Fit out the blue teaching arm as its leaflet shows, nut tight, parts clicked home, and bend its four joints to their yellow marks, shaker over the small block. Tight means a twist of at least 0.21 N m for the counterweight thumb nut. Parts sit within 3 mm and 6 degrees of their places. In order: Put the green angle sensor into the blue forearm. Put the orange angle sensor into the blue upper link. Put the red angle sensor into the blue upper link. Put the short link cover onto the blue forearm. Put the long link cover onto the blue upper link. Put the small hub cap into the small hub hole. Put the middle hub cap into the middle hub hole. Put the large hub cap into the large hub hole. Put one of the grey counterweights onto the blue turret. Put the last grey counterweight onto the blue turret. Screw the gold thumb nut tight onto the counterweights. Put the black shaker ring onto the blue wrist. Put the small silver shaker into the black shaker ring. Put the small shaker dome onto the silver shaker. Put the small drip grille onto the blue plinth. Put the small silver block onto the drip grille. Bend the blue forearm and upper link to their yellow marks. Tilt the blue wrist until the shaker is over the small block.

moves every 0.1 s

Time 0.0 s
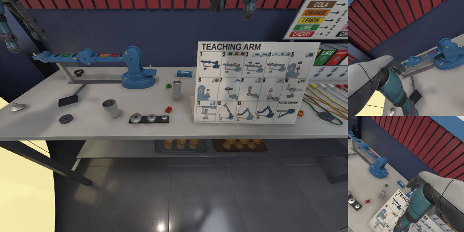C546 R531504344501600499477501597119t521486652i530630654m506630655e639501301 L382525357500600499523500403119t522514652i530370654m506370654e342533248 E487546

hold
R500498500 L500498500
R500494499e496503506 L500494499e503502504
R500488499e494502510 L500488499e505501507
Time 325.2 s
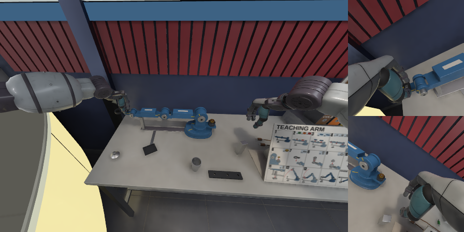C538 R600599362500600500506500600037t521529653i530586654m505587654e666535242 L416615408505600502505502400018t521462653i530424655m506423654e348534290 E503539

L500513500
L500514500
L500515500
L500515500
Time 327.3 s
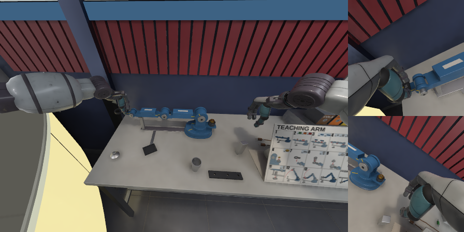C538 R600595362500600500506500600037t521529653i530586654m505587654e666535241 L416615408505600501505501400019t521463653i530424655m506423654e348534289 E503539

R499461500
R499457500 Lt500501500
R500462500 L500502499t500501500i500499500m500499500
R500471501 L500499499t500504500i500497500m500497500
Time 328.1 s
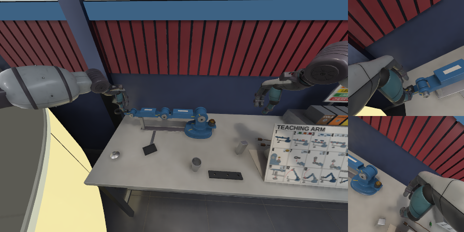C538 R600577362500600500506500600037t521529653i530586654m505587654e666532242 L416606408505600501505501400035t521469653i530413655m506414654e347532288 E503539

L500483500i500501500m500501500
hold
hold
hold
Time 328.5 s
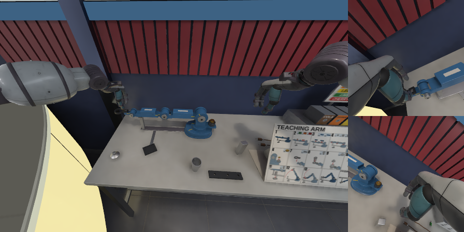C538 R600577362500600500506500600037t521529653i530586654m505587654e666532242 L416603408505600501505501400035t521470653i530414655m506415654e347530287 E503539

hold
hold
B500499500
B499496502
B498492503
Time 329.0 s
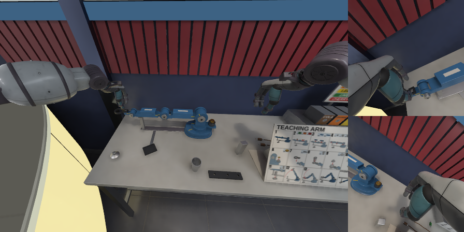C538 R600577362500600500506500600037t521529653i530586654m505587654e666532242 L416603408505600501505501400035t521470653i530414655m506415654e348530288 E503539

B497487505
B496483506
B494479508
B493475510
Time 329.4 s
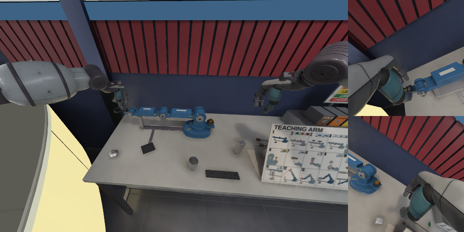C538 R600577362500600500506500600037t521529653i530586654m505587654e666531242 L416603408505600501505501400035t521470653i530414655m506415654e347530287 E503539

B493472511
B493469512
B492466513
B491464514
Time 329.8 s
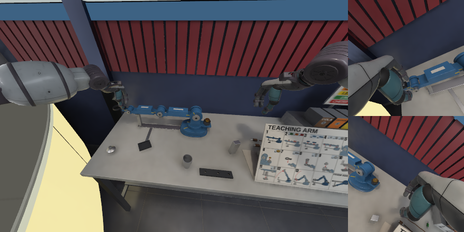C538 R600577362500600500506500600037t521529653i530586654m505587654e667531242 L416603408505600501505501400035t521470653i530414655m506415654e348530288 E503539

B491462515
B490461515
B490460516
B490460516
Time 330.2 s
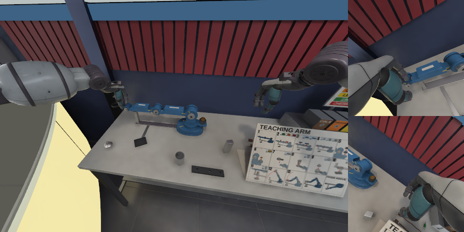C538 R600577362500600500506500600037t521529653i530586654m505587654e666532242 L416603408505600501505501400035t521470653i530414655m506415654e347530288 E503539

B490460516
B490460515
B491461515
B491462515
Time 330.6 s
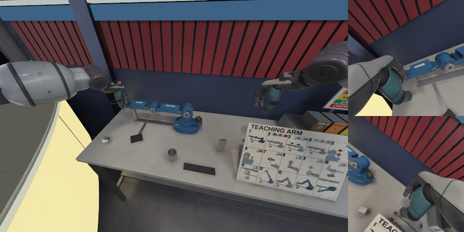C538 R600577362500600500506500600037t521529653i530586654m505587654e666532242 L416603408505600501505501400035t521470653i530414655m506415654e347530288 E503539

B491464514
B492467513
B493470512
B493473511
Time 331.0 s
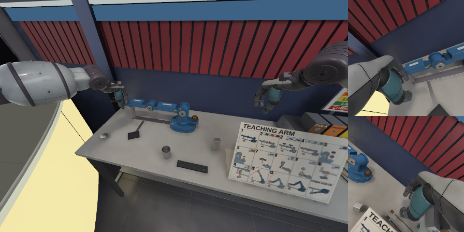C538 R600577362500600500506500600037t521529653i530586654m505587654e666532242 L416603408505600501505501400035t521470653i530414655m506415654e347530288 E503539

B494476509
B495480508
B496484506
B496488505
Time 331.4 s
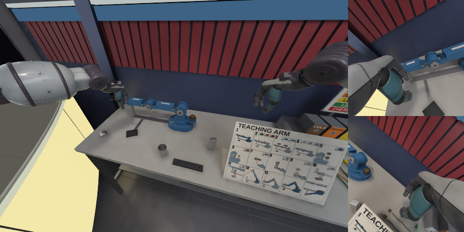C538 R600577362500600500506500600037t521529653i530586654m505587654e666532242 L416603408505600501505501400035t521470653i530414655m506415654e347530288 E503539

B498492503
hold
hold
hold
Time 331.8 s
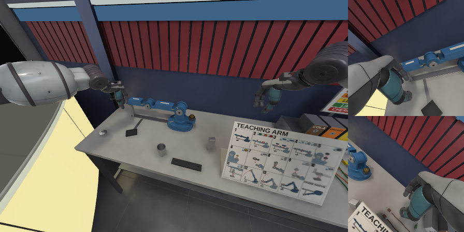C538 R600577362500600500506500600037t521529653i530586654m505587654e666532242 L416603408505600501505501400035t521470653i530414655m506415654e347530288 E503539

hold
hold
hold
hold
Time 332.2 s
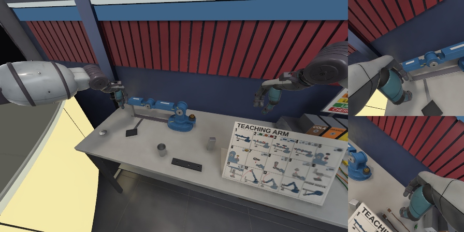C538 R600577362500600500506500600037t521529653i530586654m505587654e666532242 L416603408505600501505501400035t521470653i530414655m506415654e347530288 E503539

hold
hold
L510504490500498500500t500501500i500499500m500499500
L522508479500495500500t500505500i500496500m500495500
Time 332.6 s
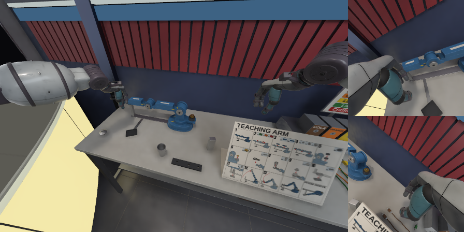C538 R600577362500600500506500600037t521529653i530586654m505587654e666532242 L417604406505600501506501400035t521470653i530414655m506414654e347531287 E503539

L533512468500493501500t500508500i500492500m500492500
L538514464499492501500t500510500i500490500m500490500e505501507
L541515461499491501500t500511500i500489500m500490500e507501510
L541516461499491501500t500509500i500491500m500491500e511499514
